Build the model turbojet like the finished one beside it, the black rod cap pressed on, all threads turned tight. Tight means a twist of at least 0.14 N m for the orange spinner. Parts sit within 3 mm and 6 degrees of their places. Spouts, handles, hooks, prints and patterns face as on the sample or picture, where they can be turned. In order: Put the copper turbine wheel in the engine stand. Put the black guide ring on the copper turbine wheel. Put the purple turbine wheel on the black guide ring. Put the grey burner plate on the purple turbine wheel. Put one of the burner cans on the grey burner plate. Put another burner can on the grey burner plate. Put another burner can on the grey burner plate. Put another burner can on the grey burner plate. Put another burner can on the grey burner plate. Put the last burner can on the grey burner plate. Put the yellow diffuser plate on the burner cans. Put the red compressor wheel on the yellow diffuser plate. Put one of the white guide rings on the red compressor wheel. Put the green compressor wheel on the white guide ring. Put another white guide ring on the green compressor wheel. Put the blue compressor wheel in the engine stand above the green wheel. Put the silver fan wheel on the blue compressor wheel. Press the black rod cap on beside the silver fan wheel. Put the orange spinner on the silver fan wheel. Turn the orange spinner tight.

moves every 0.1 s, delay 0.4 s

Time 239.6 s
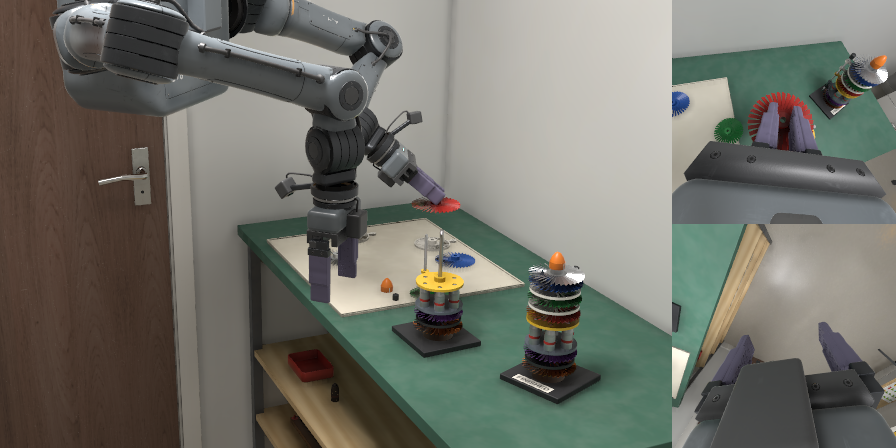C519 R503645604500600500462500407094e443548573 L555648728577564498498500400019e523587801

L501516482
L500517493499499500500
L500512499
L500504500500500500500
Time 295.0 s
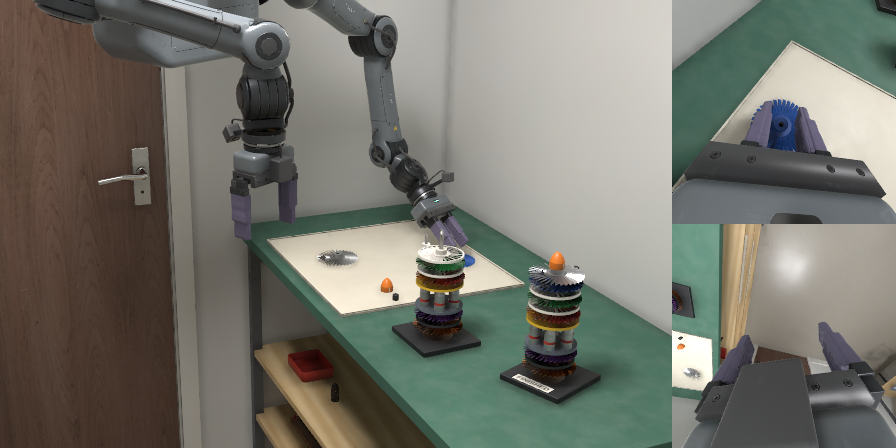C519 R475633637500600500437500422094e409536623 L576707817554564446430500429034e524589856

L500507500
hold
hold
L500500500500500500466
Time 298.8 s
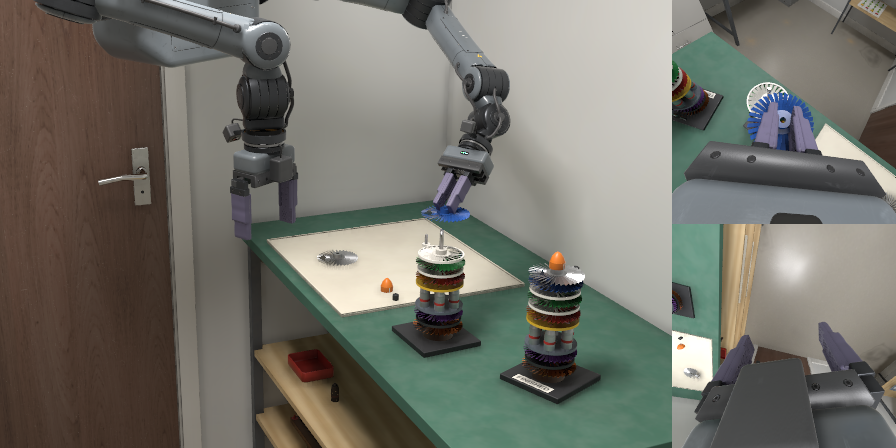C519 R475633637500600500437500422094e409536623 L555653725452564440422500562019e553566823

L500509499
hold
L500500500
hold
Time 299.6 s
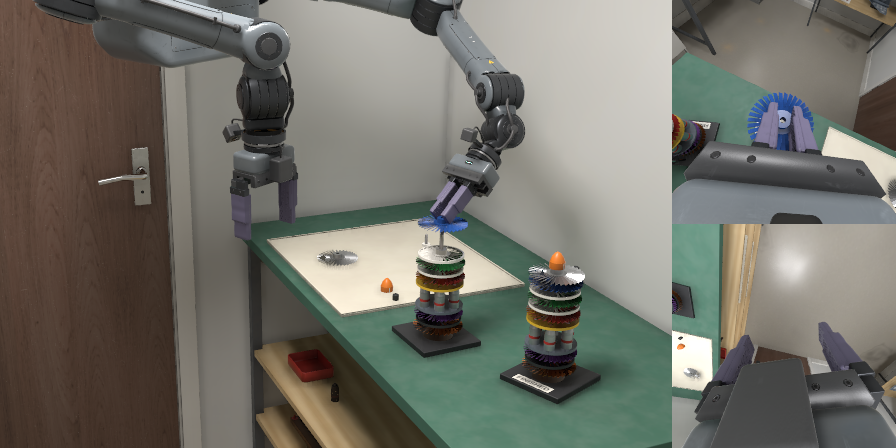C519 R475633637500600500437500422094e409536623 L552653712442564450435500576019e555566802

L500506501
L499506501501500499500
L499506500502500497500
L499506499503500496500
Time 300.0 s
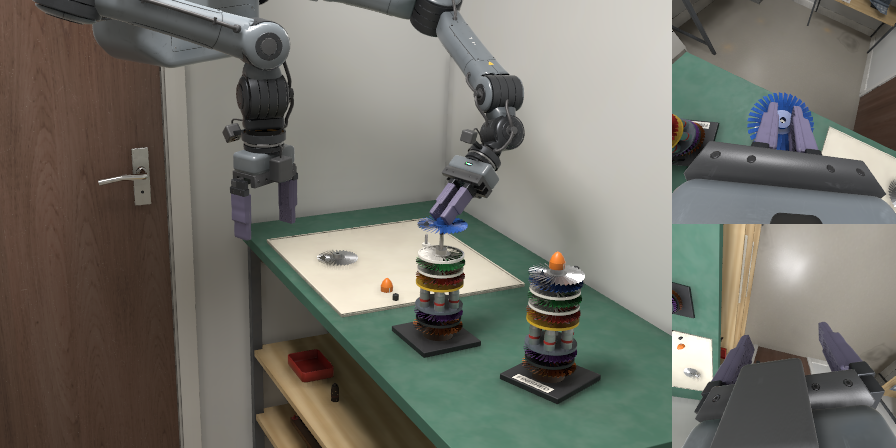C519 R475633637500600500437500422094e409536623 L552654712442564450435500576019e555567802

L499505499503500496500
L500504499503500497500
L500503500501500499500
L500503500499500501500
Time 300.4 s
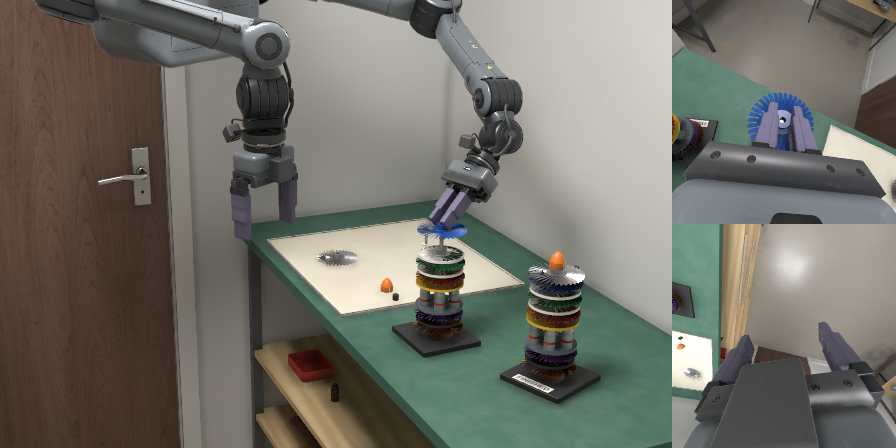C519 R475633637500600500437500422094e409536623 L552657712443566451435500576019e555567801

L500504501497500503500
L501504501497500504500
L501504501497500504500
L501505500
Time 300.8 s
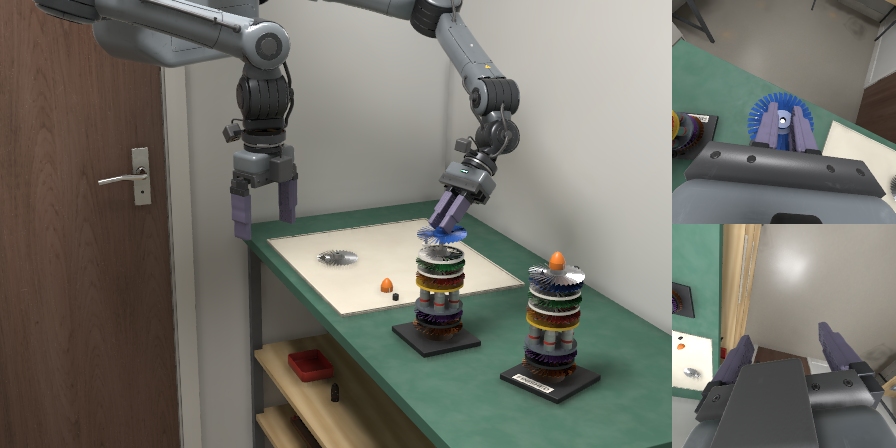C519 R475633637500600500437500422094e409536623 L552659711446570454435500576019e555567800

L500505500499500501500
L500505500
L500505500
L500505500
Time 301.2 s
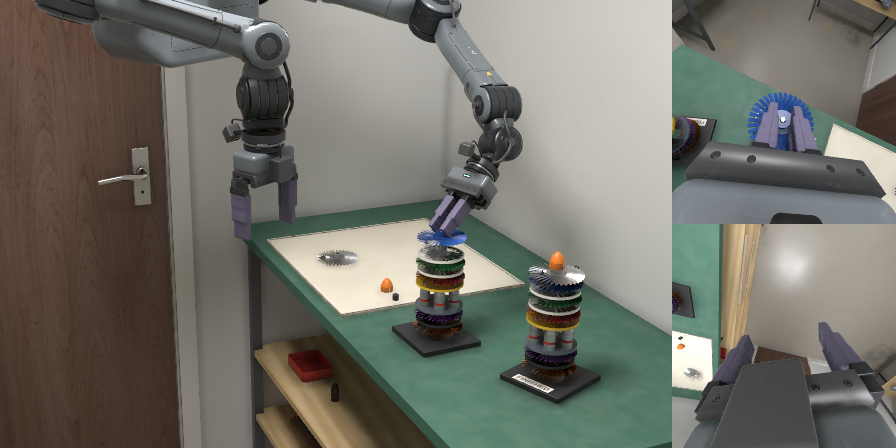C519 R475633637500600500437500422094e409536623 L552660712442565451435500576019e554569799

L500505500
L500505500
L500504500
L500504500
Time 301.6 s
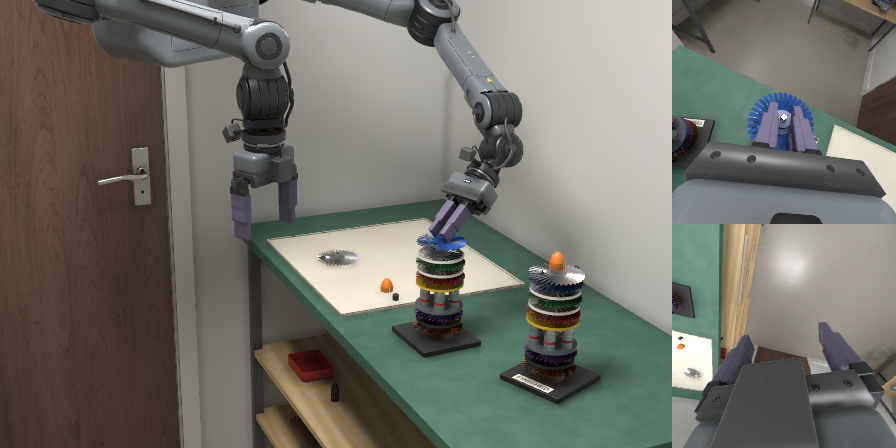C519 R475633637500600500437500422094e409536623 L552663712442564450435500576019e554571798

hold
hold
hold
L500500500500500500515
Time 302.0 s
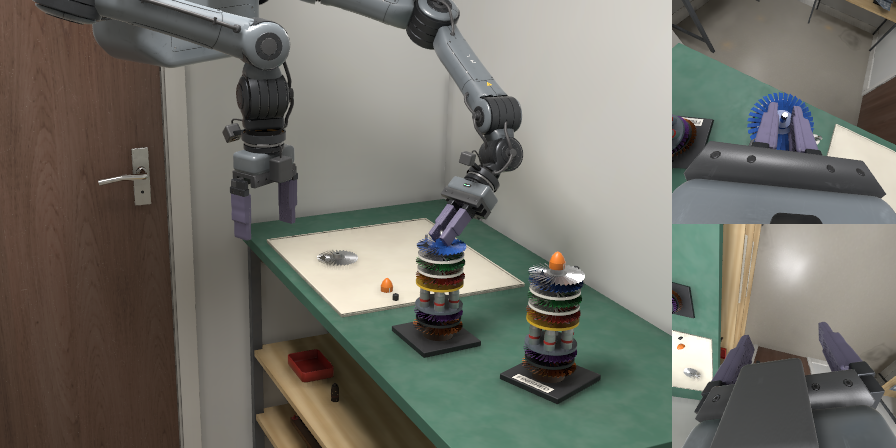C519 R475633637500600500437500422094e409536623 L552665712442564450435500576019e553572797

hold
hold
hold
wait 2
L502498502
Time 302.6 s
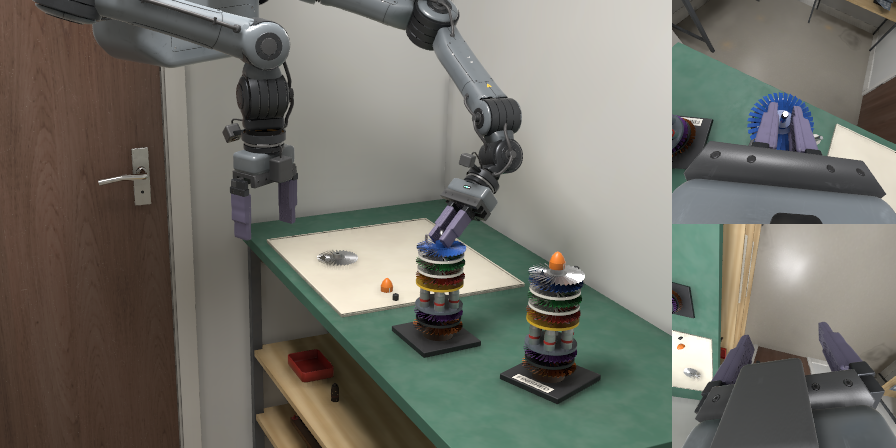C519 R475633637500600500437500422094e409536623 L552665712442564450435500576019e553573797

L507494506
L512490512
L515488520500499500500
L510493528500496500500
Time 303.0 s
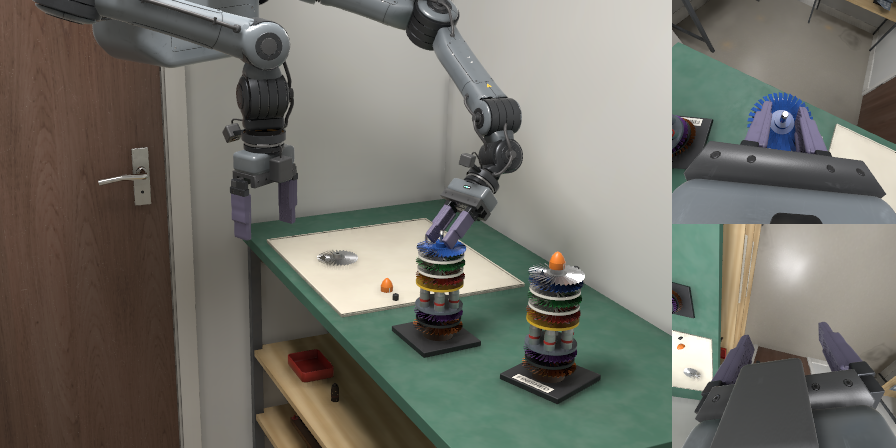C519 R475633637500600500437500422094e409536623 L552665712442564450435500576034e553573797

L496503534500494500500
L484513538501492500500
L479516539500490500500
L478518540500490500500
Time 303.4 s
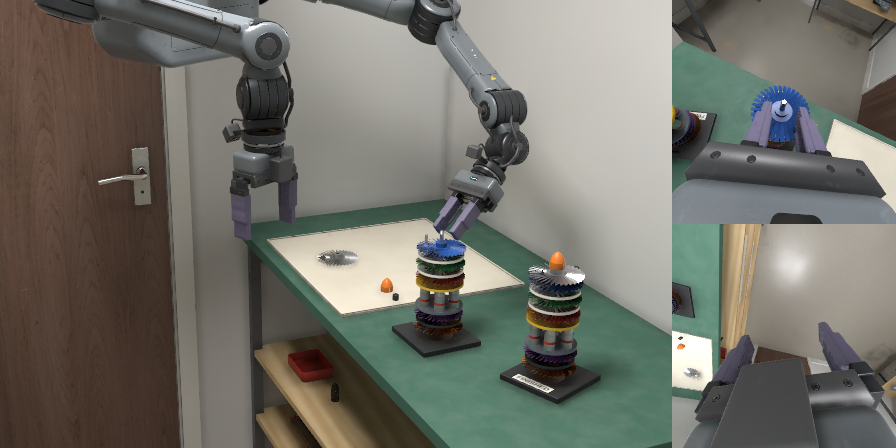C519 R475633636500600500437500422094e409536623 L557662717442564450435501576034e554569801

L477518541500490500500
L477518540499490501500
L477518540499490501500
L477519540500490500500
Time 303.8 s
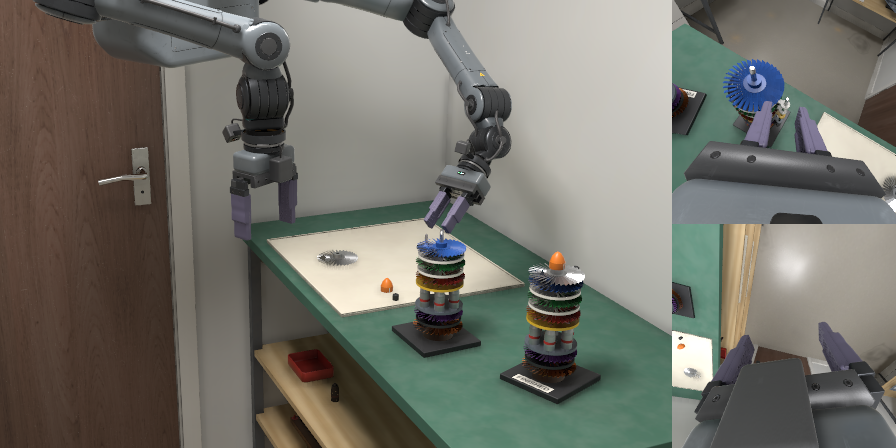C519 R475633637500600500437500422094e409536623 L552666733449565443426500567034e552570822

L477519541500490500500
L477518541500490500500
L478518541500490500500
L478519541500489500500
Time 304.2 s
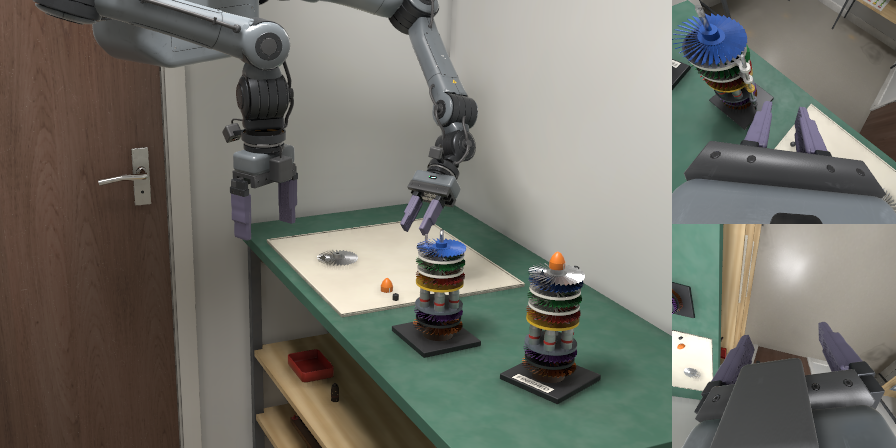C519 R475633637500600500437500422094e409536623 L541674751458564436417500555034e544571841

L478519540500490500500
L477518541500490500500
L478518541500490500500
L478519541500490500500
